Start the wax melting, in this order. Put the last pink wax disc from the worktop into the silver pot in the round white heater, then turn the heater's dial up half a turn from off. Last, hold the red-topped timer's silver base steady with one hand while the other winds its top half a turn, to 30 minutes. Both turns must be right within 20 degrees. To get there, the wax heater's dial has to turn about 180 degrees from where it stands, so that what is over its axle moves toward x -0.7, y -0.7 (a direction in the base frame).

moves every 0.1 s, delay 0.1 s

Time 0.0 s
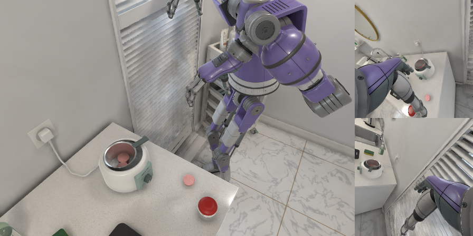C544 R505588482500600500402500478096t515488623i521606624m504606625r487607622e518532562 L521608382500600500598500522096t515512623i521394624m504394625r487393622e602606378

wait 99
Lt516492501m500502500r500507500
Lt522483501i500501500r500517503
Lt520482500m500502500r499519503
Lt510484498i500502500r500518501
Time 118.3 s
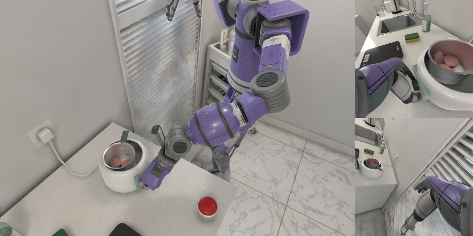C544 R505590482500600500402500478096t515488623i521606624m504606625r487607622e524528562 L473682358480591535553480582024t515480624i515427625m507456574r490460566e562602378

hold
Li500504500
Lt500497500i500499500
Lt500497500i500499500
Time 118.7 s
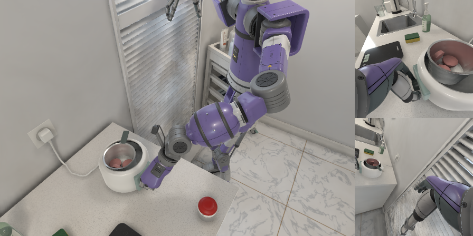C544 R505590482500600500402500478096t515488623i521606624m504606625r487607622e524528562 L473682358480591535553480582019t515476624i515429625m507456574r490460566e562602378

L500500500
Lt500497500
Lt500497500
hold
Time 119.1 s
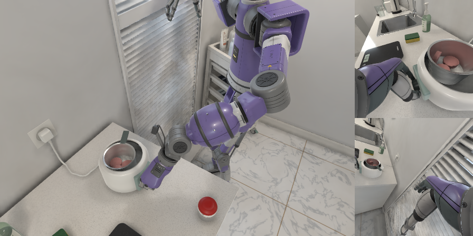C544 R505590482500600500402500478096t515488623i521606624m504606625r487607622e524528562 L473682358480591535553480582016t515473624i515428625m507456574r490460566e562602379

Lt500497500
hold
Lt500499500i500502500
Lt501485496i502517496m500500498r500500499
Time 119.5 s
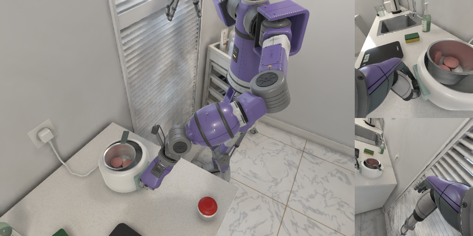C544 R505590482500600500402500478096t515488623i521606624m504606625r487607622e524528562 L473682358480591536553480582014t515472624i515428625m507456574r490460566e562602379

Lt503470488i505532488m500500497r500500497
Lt505460480i507540481m500500497
Lm500500497r500500497
Lm500500497r500500497
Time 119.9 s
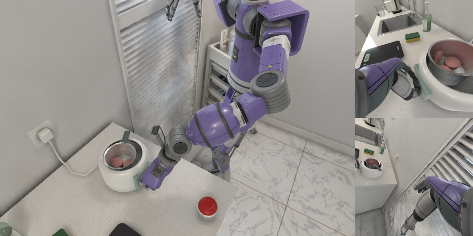C544 R505590482500600500402500478096t515488623i521606624m504606625r487607622e524528562 L473682358480591536553480582010t515469624i517431625m507456571r490460563e562602379

Lm500500497
Lt507462480i507539481m500500497r500500497
Lm500500497r500499497
hold
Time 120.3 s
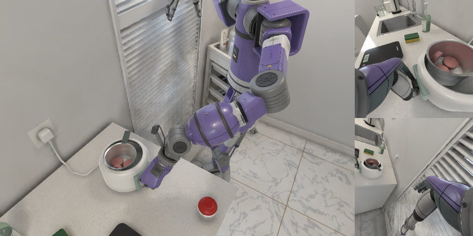C544 R505590482500600500402500478096t515488623i521606624m504606625r487607622e524528562 L473682358480591536553480582010t514469623i515431625m507456567r490460559e562602379

Lm500500497r500499498
hold
hold
L501500500495500503500m500499499r500499499
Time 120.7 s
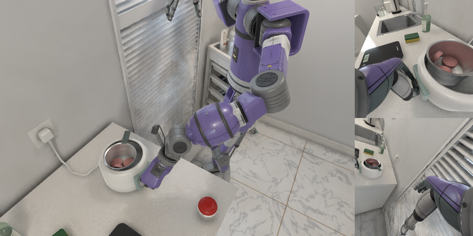C544 R505590482500600500402500478096t515488623i521606624m504606625r487607622e524528562 L473682358480591536553480582010t514469623i515431625m507456564r490459557e562602379

L502500501489500506500
L503500502484500509500
L503501503482500511500
L502501503482500513500
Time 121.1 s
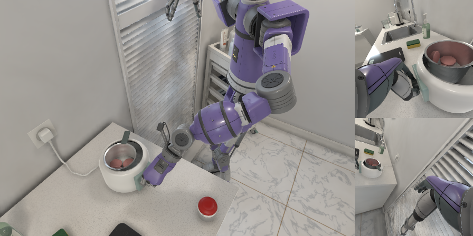C544 R505590482500600500402501478096t515488623i521606624m504606625r487607622e524528562 L473682358470594517554502584010t514469623i515431625m507455563r490458556e568603377

L502501503480500514500
L503501504477500515500
L502501504475500516500
L502502504472500519500
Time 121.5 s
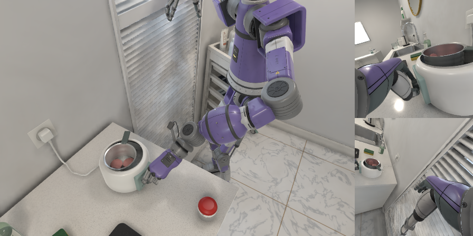C544 R505590482501600500402501478096t515488623i521606624m504606625r487607622e524529562 L474682359451587489551538577010t515469623i515431625m507455563r490458556e572610377

L501502504471500520500e490526508
L501501504475500517500
L500500504481500513500
L500499502490500507500
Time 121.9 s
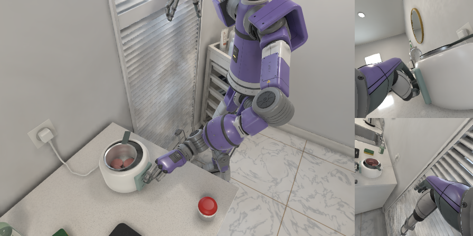C544 R505590482500600500402500478096t515488623i521606624m504606625r487607622e524529562 L474683359433564463537572558011t514469623i515432625m507455563r490458556e568619381

hold
hold
hold
Lt508461480i507538482r500499499
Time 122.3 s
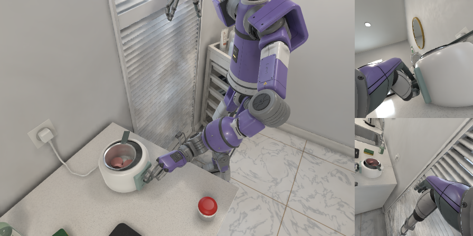C544 R505590482500600500402500478096t515488623i521606624m504606625r487607622e524529562 L474683359432562461536575556011t514469624i515432625m507455563r490458556e568620381

hold
L501498501
L501497501
hold
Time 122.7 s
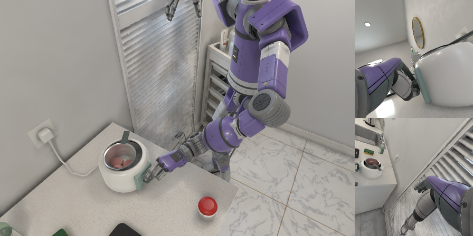C544 R505590482500600500402500478096t515488623i521606624m504606625r487607622e524529562 L474682359432562461536575556011t515469624i515432625m507455563r490457556e568620381

hold
hold
hold
hold
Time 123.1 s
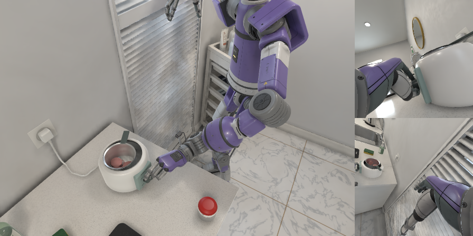C544 R505590482500600500402500478096t515488623i521606624m504606625r487607622e524529562 L474682359432562461536575556011t515469624i515432625m507455563r490457555e568620381

hold
hold
hold
hold
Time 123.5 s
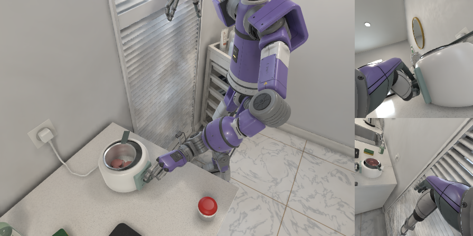C544 R505590482500600500402500478096t515488623i521606624m504606625r487607622e524529562 L474682359432562461536575556011t515469624i515432625m507455563r490457555e568620381

hold
hold
hold
hold
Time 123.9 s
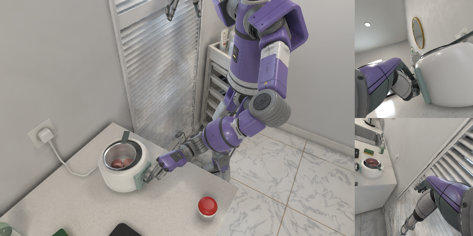C544 R505590482500600500402500478096t515488623i521606624m504606625r487607622e524529562 L474682359432562461536575556011t515469624i515432625m507455563r490457555e568620381

hold
L501500500495500504500
L501500501490500507500
L501501502492500506500
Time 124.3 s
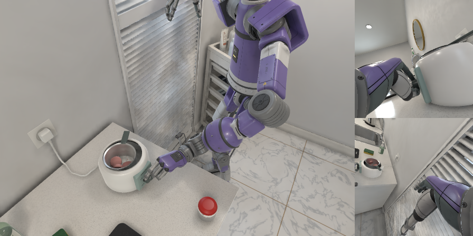C544 R505590482500600500402500478096t515488623i521606624m504606625r487607622e524529562 L474682359429556457533580551011t515469624i515432625m507455563r490457555e567623382

hold
hold
hold
hold
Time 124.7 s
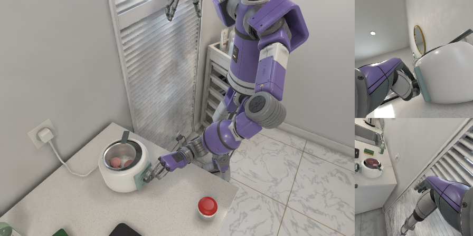C544 R505590482500600500402500478096t515488623i521606624m504606625r487607622e524529562 L474682359428554456531582548011t515469624i515432625m507455563r490457555e566624383

Lt505473489i504526491
Lt501493499i501507499
Lt500501500i500499500
Li500498500
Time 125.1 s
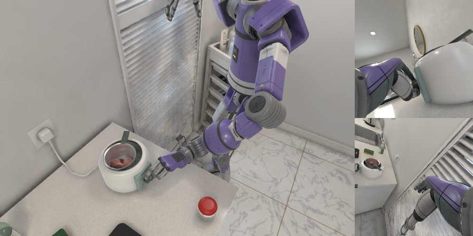C544 R505590482500600500402500478096t515488623i521606624m504606625r487607622e524529562 L474682359428554456531582548014t514473625i515432625m507455563r490457555e566624383

Lt501499499i500497500
Lt501500499i500496500
Lt501507499i500493500m500501503r500501502
Lt501515500i500487501m500500506r500502506
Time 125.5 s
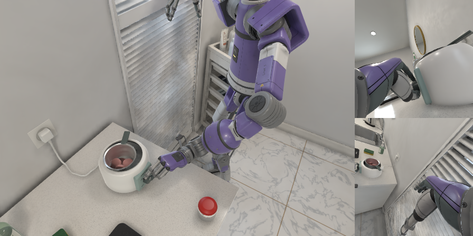C544 R505590482500600500402500478096t515488623i521606624m504606625r487607622e524529562 L474682359428553456531582548019t514475624i515427625m507456564r490457556e566624383

Lt501520500i500483500m500501507r500502508
Lt500516500i500485500m500500506r500502506
Li500492500m500500505r500501504
Lt500503500i500499500r500500503
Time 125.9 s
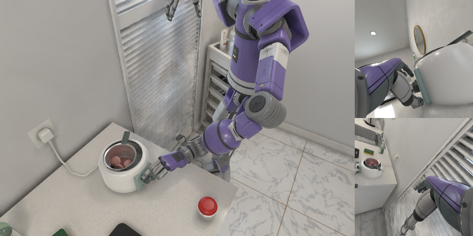C544 R505590482501600500402501478096t515488623i521606624m504606625r487607622e524529562 L474682359428553456531582548047t515495624i515409625m507456572r490460564e566624383

Lt500501501r500500502
hold
Lm500500501
hold
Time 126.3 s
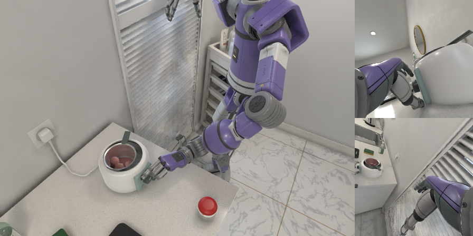C544 R505590482500600500402501478096t515488623i521606624m504606625r487607622e524529562 L474682359428554456531582548048t515496625i515411625m507456574r490460566e566624383

L502497501
L508491505
L514481506502497499500
L520467500507489498500
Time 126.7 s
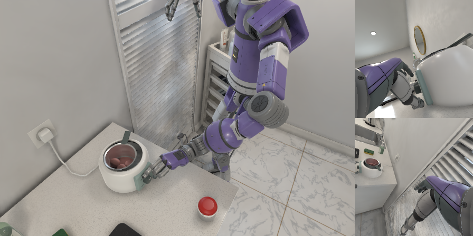C544 R505590482501600500402501478096t515488623i521606624m504606625r487607622e524529562 L477679361429554455531581550047t515496625i515411625m507456574r490460566e569621381

L522455491513482497500
L523448484518477496500e522465488
L523450483520474496500
L524466489521472495500
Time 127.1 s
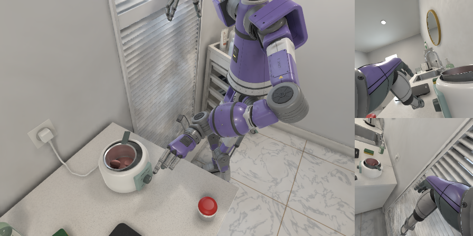C544 R505590482500600500402500478096t515488623i521606624m504606625r487607622e524529562 L487660356446568450516566573047t515496625i515411625m507456574r490460566e579608376

L525486497522471495500
L526508503522470494500
L527520501522470494500
L529519486522470494500
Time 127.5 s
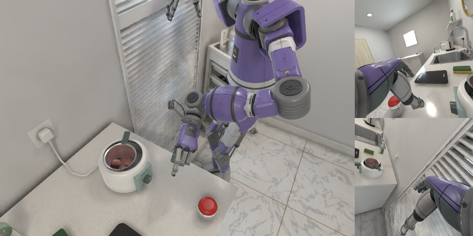C544 R505590482501600500402501478096t515488623i521606624m504606625r487607622e523529562 L499660356471586458486540591047t515496625i515411625m507456574r490460566e576607376

L530511470522470495500
L531506462522470495500
L531505461522471495500
L529505463521473495500
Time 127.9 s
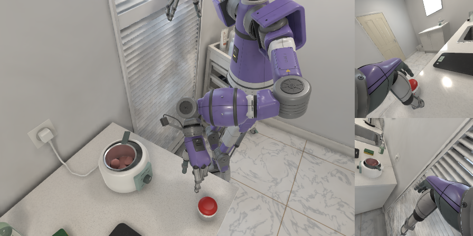C544 R505590482500600500402500478096t515488623i521606624m504606625r487607622e524529562 L512664343492597479450514585047t515496625i515411625m507456574r490460566e576605376

L526505468519476496500e490496501
L519503477514482497500
L513501484509488498500
L507502492504494498500
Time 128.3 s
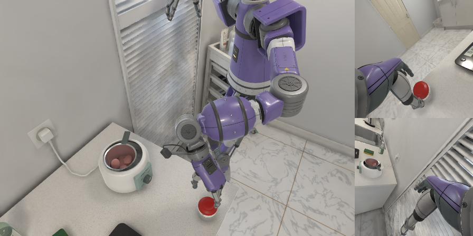C544 R505590482500600500402500478096t515488623i521606624m504606625r487607622e524528562 L521666333499600500429500570047t515496625i515411625m507456574r490460566e573604376

hold
L500500500
hold
hold
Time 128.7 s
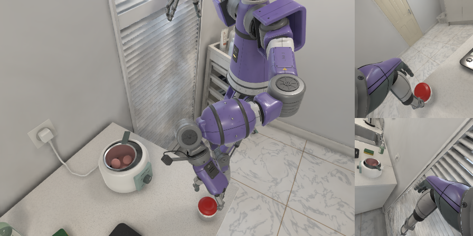C544 R505590482500600500402500478096t515488623i521606624m504606625r487607622e524528562 L521666333500600500427500569047t515496625i515411625m507456574r490460566e572604377

hold
L500501499
L499502499
hold
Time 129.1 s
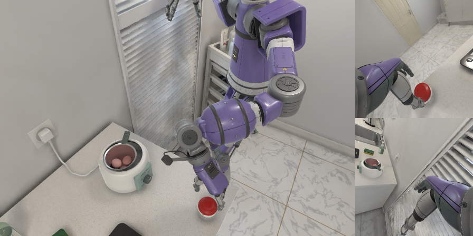C544 R505590482500600500402500478096t515488623i521606624m504606625r487607622e524528562 L521666332500600500427500569047t515496625i515411625m507456574r490460566e572604377

hold
hold
hold
hold
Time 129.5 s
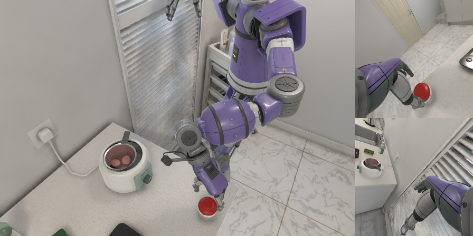C544 R505590482500600500402500478096t515488623i521606624m504606625r487607622e524528562 L521667332500600500428500569047t515496625i515411625m507456574r490460566e572604377

Li500499500m500500501
Lt500504500i501494500m499499513r500501506
Lt500510500i504490500m498488534r499497528
Lt500514499i505488500m497457547r498469552
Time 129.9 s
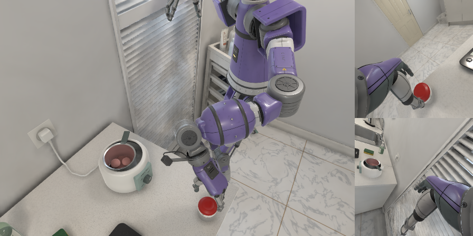C544 R505590482500600500402500478096t515488623i521606624m504606625r487607622e524528562 L521667332500600500428500569055t515500625i517405625m506455590r490462575e572604377

Lt500512498m499446535r498441548
Li502494499m500453516r499443526
Li501497499m500474502r499462504
Lm500489500r500483498
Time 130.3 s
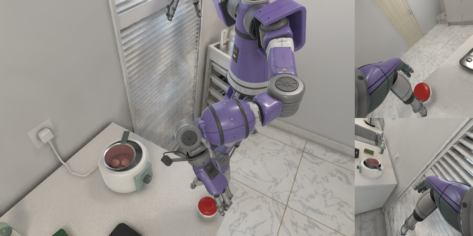C544 R505590482500600500402500478096t515488623i521606624m504606625r487607622e524528562 L521667332500600500428500569096t515512623i521395624m504398626r488401623e572604377

hold
hold
hold
hold
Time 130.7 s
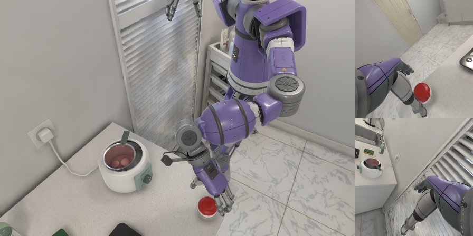C544 R505590482500600500402500478096t515488623i521606624m504606625r487607622e524528562 L521667332500600500428500569096t515512623i521397625m504394626r488393622e572604377

hold
hold
hold
hold
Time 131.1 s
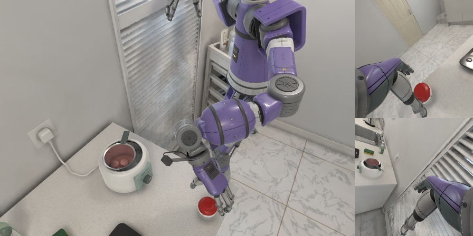C544 R505590482500600500402500478096t515488623i521606624m504606625r487607622e524528562 L521667332500600500428500569096t515512623i521397625m504394626r488393622e572604377

hold
hold
hold
hold
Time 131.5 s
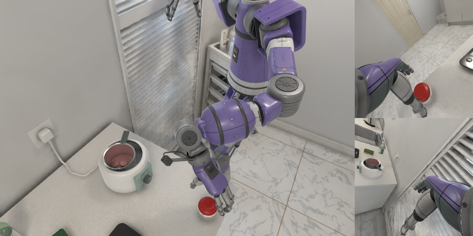C544 R505590482500600500402500478096t515488623i521606624m504606625r487607622e524528562 L521667332500600500428500569096t515512623i521396625m504394626r488393622e572604377

hold
hold
hold
hold
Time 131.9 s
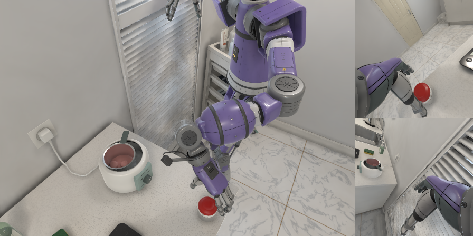C544 R505590482500600500402500478096t515488623i521606624m504606625r487607622e524528562 L521667332500600500428500569096t515512623i521396625m504394626r488393622e572604377

hold
L501508500t500491502i500504501m500504500r500504500
L501517500t500490502r500505500
L501526500i500503500m500504500
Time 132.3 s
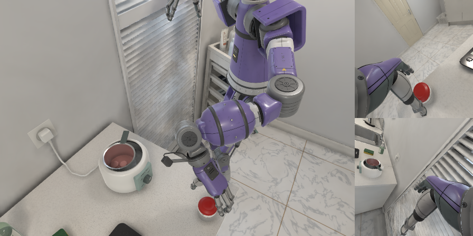C544 R505590482500600500402500478096t515488623i521606624m504606625r487607622e524528562 L521670332500600500428500569091t515506624i521402627m504397626r488397622e571605377

L500530500t500495500m500504500r500504500
L500527500m500504500r500504500
L500520500t500497499m500504499r500504500
L501511500t500496500i501491498m500504500r500504500
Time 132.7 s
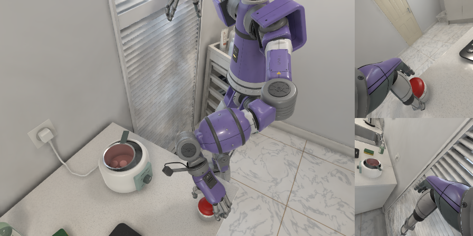C544 R505590482500600500402500478096t515488623i521606624m504606625r487607622e524528562 L521680332500600500427500569082t515500624i520405627m504402625r488402622e569609378

Lt500495500m500505500r500504500
L500500500500499500500t500494500m500505500r500504500
Li500496499m500505500r500504500
Lt500495500m500505500r500504500
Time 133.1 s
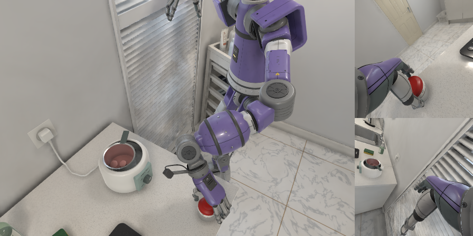C544 R505590482500600500402500478096t515488623i521606624m504606625r487607622e524528562 L521682332500600500427500568076t515494624i521398625m504408625r488407622e569610378

Lt500495500m500505500r500505500
Lm500505500r500505500
Lt500496500m500505500r500505500
Lt500496500m500505500r500505500
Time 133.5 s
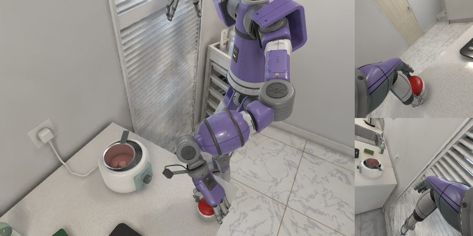C544 R505590482500600500402500478096t515488623i521606624m504606625r487607622e524528562 L521681332500600500427500568070t515490624i521396625m504414625r488413622e569610378

Lt500501500m500505500r500505500
Lt500501500i500501500m499500500r500497500
Lt501484498i500510502m500504499
Lt502466493i499520504m500509498
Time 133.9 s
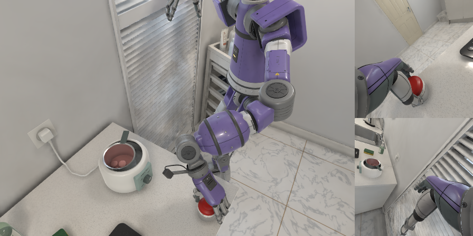C544 R505590482500600500402500478096t515488623i521606624m504606625r487607622e524528562 L521681332500600500427500568066t515488624i521399626m504416625r488413622e569610378

Lt504456487i499526503m500514497
Lt502463489i499520502m501519497
Lt502464488i500520499m501527495r500503500
Lt501463487m502528494r500504500
